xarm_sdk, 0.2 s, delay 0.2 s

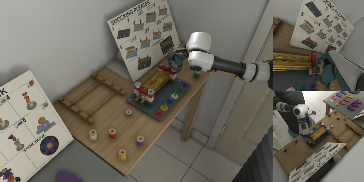R 448 -445 98, 0 -1 -100, 50 -87 1, 16, tips 8 24 125, 22 67 126, 6 44 69, -10 42 62, -22 41 56. Base. Camera 536 402 789, 6 -70 -71, -99 -12 3
arm.set_servo_cartesian([448.4, -445.2, 97.6, 179.7, 0.1, 30.0])
arm.set_gripper_position(142)
arm.move_thumb(8.5, 24.4, 124.6)
arm.move_index(21.8, 66.7, 126.1)
arm.move_middle(6.4, 44.2, 69.4)
arm.move_ring(-10.1, 41.6, 61.7)
arm.move_little(-21.8, 40.7, 55.7)
base.move(0.0, 0.0, 0.0)

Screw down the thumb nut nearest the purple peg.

arm.set_servo_cartesian([448.3, -445.5, 97.6, 179.6, 0.1, 30.0])
arm.set_gripper_position(0)
arm.move_thumb(8.6, 43.2, 123.8)
arm.move_index(25.0, 48.3, 122.9)
arm.move_middle(6.4, 44.1, 69.5)
arm.move_ring(-10.2, 41.5, 61.0)
arm.move_little(-21.5, 40.8, 55.7)
base.move(-0.2, 0.1, 0.0)
